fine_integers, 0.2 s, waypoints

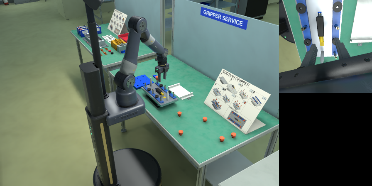R 407 88 194, 0 1 -100, 96 26 0, 46. Base. Camera -480 -1325 1140, 37 76 -54, 88 -47 -5
40740,8759,19404,-19021,-24936,-89,4583,0,0,0

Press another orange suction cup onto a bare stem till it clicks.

39377,3751,19133,-19034,-24956,5,4583,4,12,0
